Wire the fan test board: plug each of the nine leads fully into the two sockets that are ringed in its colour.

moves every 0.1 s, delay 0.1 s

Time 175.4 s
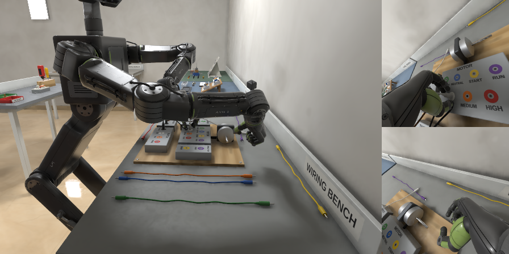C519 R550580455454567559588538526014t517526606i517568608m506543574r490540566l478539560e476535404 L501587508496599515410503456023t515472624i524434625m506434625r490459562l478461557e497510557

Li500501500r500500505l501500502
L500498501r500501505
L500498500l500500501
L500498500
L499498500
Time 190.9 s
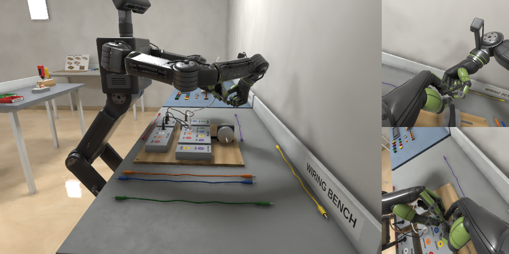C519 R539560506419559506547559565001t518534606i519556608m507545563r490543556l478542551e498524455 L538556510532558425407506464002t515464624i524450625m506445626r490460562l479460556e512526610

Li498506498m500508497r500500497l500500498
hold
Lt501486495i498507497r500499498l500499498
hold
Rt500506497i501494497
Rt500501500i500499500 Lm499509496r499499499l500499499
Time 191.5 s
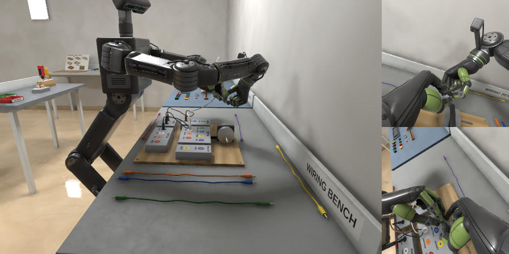C519 R539560506419559506547559565001t518534606i519556608m507545563r490543556l478542551e498524455 L538556510532558425407506464002t515464625i524450625m507445626r491460558l479459552e512526610

Rt500498500i500502500
Rt500496500i499504500
Rt500492499i499510499m500499502r500499501l500499501 Lr500499499l500500499
Rt500492501i499512499m500499505r500498504l500499504
Rt500496500i499507500m500498507l500499503
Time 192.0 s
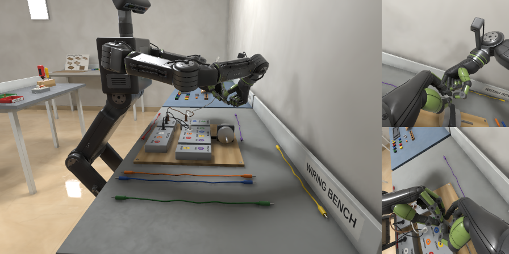C519 R539560506419559506547559565007t517530606i518561608m507545563r490543556l478541551e498524455 L538556510532558425407506464002t515464624i524450625m507445626r490459557l478458551e512526610

Rm500499507r500499507l501499506
R500499500m500500506l501499504
R502497499r500500504l501499504
R505495498r500500502
R510493497m500500501r500500502
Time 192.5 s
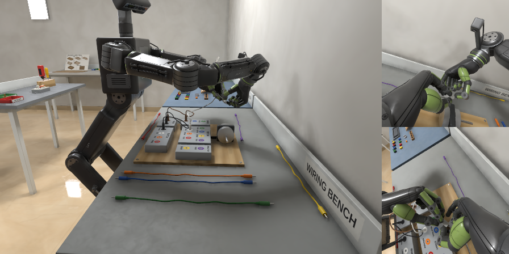C519 R539560505419559506547559565014t517526606i517568608m507544573r490541564l479539558e499524456 L538556510532558425407506464002t515464624i524450625m507445626r490458556l478458551e512526610

R512491494
R511488488 L498499501502500500500e499504499
R504487480 L497498500505501500500e499506498
R492488472 L495498499509503501500
R480490467 L493497498513504502500
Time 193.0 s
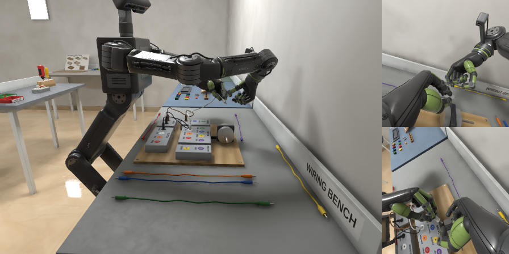C519 R545555500419559506547559565014t518526606i517568608m507544574r490541566l479539559e501519459 L538556510532561427407507465002t515464624i524450625m507445626r490458556l478458551e512528610

R470493466 L492496498515504502500
R463497468e470500455 L492497498516505502500
R460499471e466496456 L492497498516505502500
R459499473e464500461 L492497499517505502500
R459500474e464501466 L493497499517505502500
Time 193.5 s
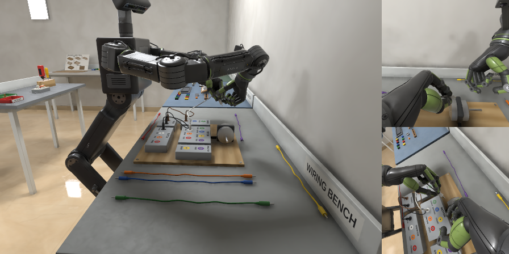C519 R529553482419559506548559565014t518526606i517568608m507544574r490541566l479539559e487520437 L534556509523580444404511476002t515464624i524450625m507445626r490458556l478458551e514519604

R460500474 L493498499516505502500
R462500474 L492497498516505502500
R467499477 L492497498516505502500
R476498483 L492498498516505502500
R486498490500500500500 L492498498516505502500
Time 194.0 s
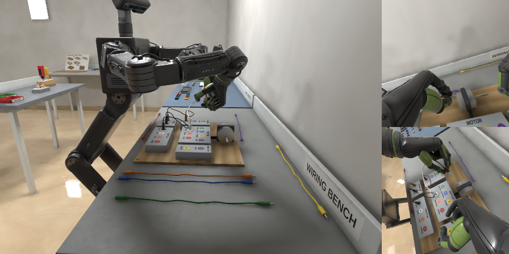C519 R508553467419559506548559565014t518526606i517568608m507544574r490541566l479539559e467520421 L530556508516594470401513489002t515464624i524450625m507445626r490458556l478458551e515510595

R494499497 L492498499517505501500
L493499498516505501500
L493499498515505502500
L493499499514504502500
L494498499510503501500
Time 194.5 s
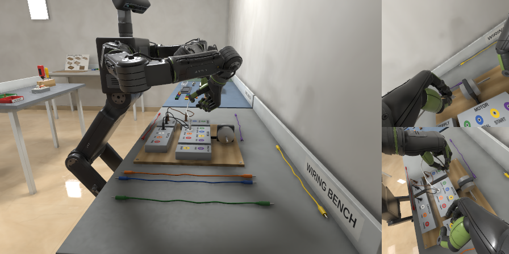C519 R505553464419559506548559565014t518526606i517568608m507544574r490541566l479539559e463519419 L526556508511599498401511502002t515464624i524450625m507445626r490458556l478458551e513504584

L496498500506502500500
L498499501
hold
hold
hold
hold
